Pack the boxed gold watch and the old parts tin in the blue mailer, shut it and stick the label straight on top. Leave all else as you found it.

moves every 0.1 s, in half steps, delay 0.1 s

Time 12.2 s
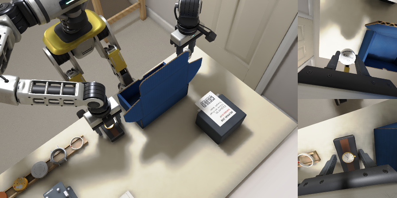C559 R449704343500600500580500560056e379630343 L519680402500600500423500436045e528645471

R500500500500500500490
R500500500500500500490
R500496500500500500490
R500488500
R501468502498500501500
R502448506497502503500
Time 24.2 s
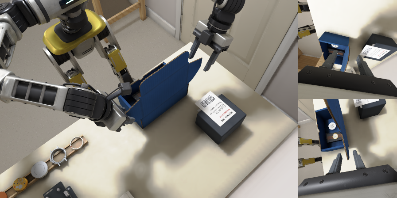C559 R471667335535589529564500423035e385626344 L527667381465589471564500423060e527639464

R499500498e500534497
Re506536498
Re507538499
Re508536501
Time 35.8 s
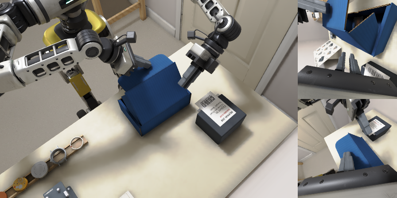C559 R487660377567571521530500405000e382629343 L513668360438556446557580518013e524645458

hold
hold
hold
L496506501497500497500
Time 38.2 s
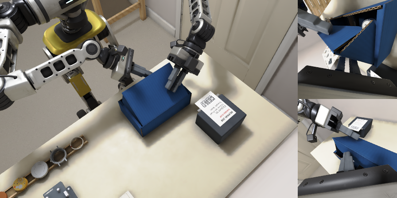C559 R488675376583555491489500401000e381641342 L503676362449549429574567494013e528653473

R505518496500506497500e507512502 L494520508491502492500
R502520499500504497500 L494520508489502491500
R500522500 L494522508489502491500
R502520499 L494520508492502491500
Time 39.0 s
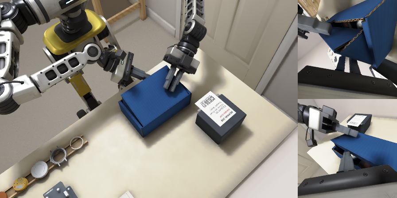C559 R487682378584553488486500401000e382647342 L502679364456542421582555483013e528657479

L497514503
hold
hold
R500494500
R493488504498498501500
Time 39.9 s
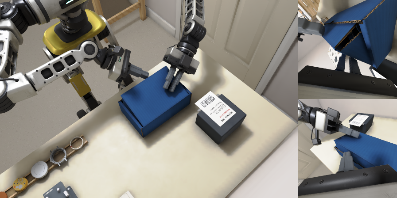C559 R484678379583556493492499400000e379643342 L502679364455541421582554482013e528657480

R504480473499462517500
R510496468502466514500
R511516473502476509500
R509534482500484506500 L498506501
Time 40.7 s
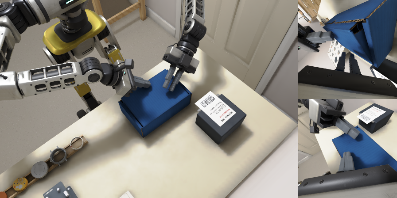C559 R485682372572567519526500403000e377634342 L501677364455543422583554482013e528656480

R499520498 L523480502502512456500e505458488
R499504496 L530496501503516445500e504458489
R492490491 L535502502505516438500
R486474483 L537504500507516437500
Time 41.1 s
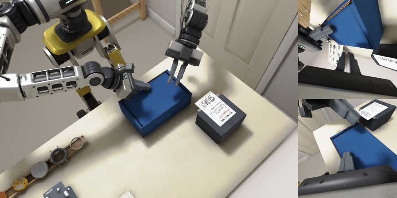C559 R485686371572567519526500403000e377634342 L506673365464556425593526475013e529648478

R476458468 L536504499508516435500
R464458452 L538504499510514437500
R454468436 L539502496513514437500
R448478426 L540502495514514436500
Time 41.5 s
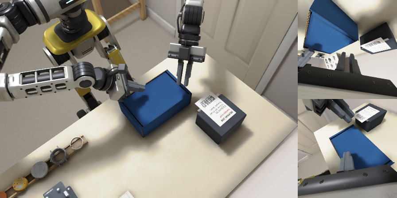C559 R480678365572567519526500403000e370633342 L514674365488573432592482464013e529640473

R445484426 L540504495517512436500
R451486432 L540504495518510438500
R463490450 L537506495518508441500e487470466
R476492465 L532508494517506446500e486476465
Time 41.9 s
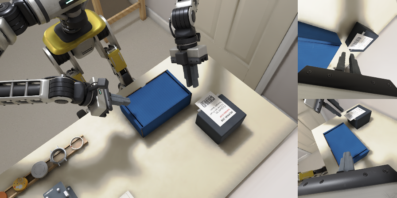C559 R468674349572567519526500403000e357636343 L523674364519579441570447452013e527633467

R489496483 L523508496513504460500e489484475
R498500494 L516506497508502475500
L509504498504502489500
L502502499502500496500
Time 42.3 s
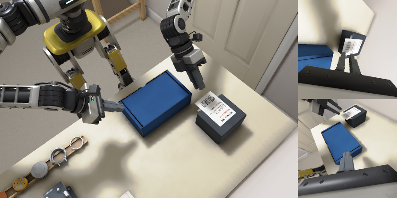C559 R465673344572567519526500403000e354636343 L528676363540575447550434444013e525630461

L500502500
hold
L500502500500500500500
hold
L500500500500500500517
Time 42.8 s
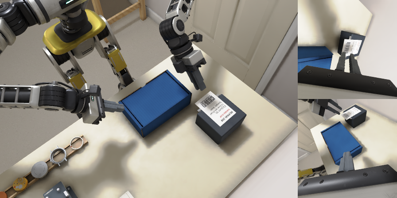C559 R465673344572567519526500403000e354636343 L529676362543574448547433443013e525630460

L502502499
L503506495
L506514492
L509520489
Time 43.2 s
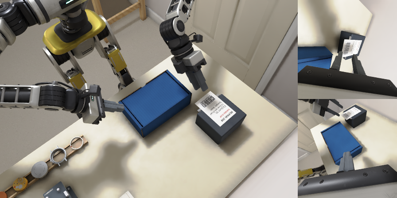C559 R465673344572567519526500403000e354636343 L530677362543574448547433443030e524630460

L512522487
L513524484
L514524483500498500500
L513522484
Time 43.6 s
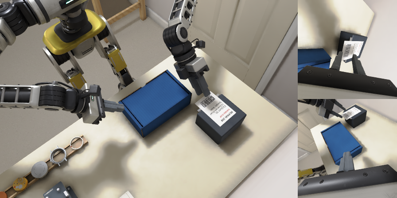C559 R465673344572567519526500403000e354636343 L532682359543574448547433443030e524633457

L508516488
L508516491
hold
hold
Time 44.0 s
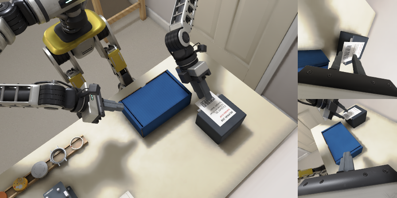C559 R465673345572567519526499403000e354636343 L533684357543574449548433443031e523634456

L509516492499500498469
hold
hold
hold
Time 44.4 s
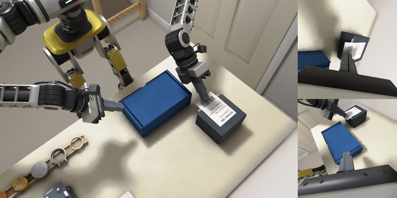C559 R465673345572567519526500403000e354636343 L534685357543575449548433443000e523635455

L496496501
L498492501500500500500
L497484503
L495476504
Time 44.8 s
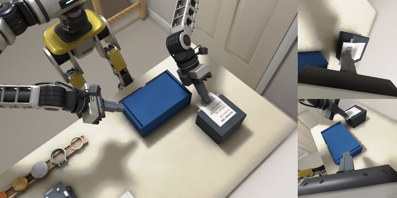C559 R465673344572567519526500403000e354636343 L534685356543574449548433443000e523635455

L494468508
L493460511
L490456513
L487452516
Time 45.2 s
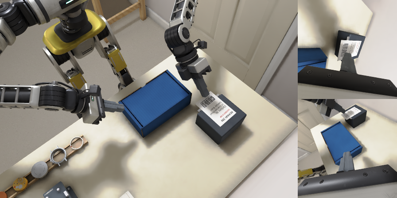C559 R465673344572567519526500403000e354636343 L533678358543574448548433443000e523631457

L483452514500502500500
L483454511501508502500
L480462507503520503500
L470470499504532505500
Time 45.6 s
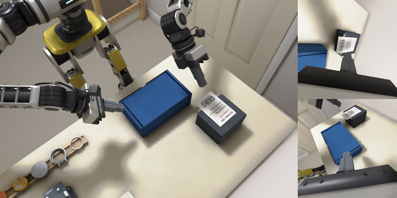C559 R465673344572567519526500403000e354636343 L530668361541574448546433442000e524627460

L466480494505542506500
L464486494505548509500
L462494495502552509500
L461498497499552508500
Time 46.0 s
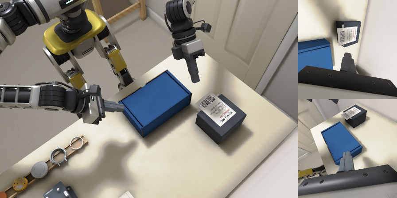C559 R465673344572567519526500403000e354636343 L522663360521578441530437428000e525626463

L460500499496552508500
L460502499495552507500
L462504501492550506500
L460506502490550506500
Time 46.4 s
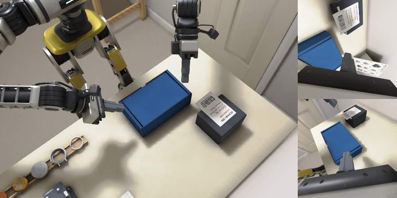C559 R465673344572567519526500403000e354636343 L514663360492577437503437423000e527631466

L460506505487550506500
L460506505485550507500
L460506505482550507500e499534493
L458508506478550505500e498536494
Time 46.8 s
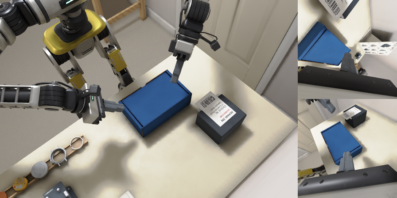C559 R465673344572567519526500403000e354636343 L505664361464570438479429432000e527639466

L460506508474546506500
L464506510472544508500
L471506509477536507500
L481504505483524504500
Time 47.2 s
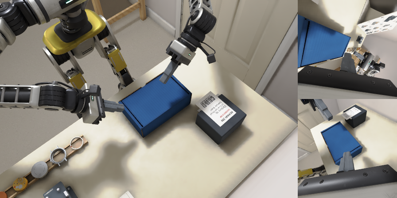C559 R465673344572567519526500403000e354636343 L496665363440556444463418457000e527648465

L487502503490514503500
L493500501496508501500
hold
L500500500
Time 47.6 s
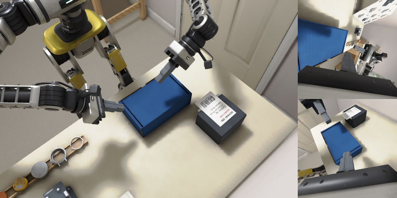C559 R465673344572567519526500403000e354636343 L493666364431550447460413470000e526652463

hold
hold
L506502500505494496537
L513506500509486492500
L521508498514474488500
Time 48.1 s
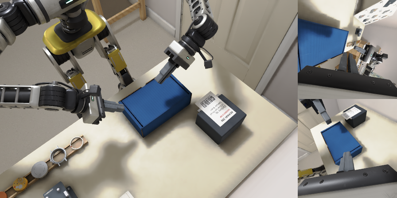C559 R465673344572567519526500403000e354636343 L494666364434552447460415466021e526651463

L530508498520464486500
L536510499520460486500
L537510498518458485500
L537510498515456487500
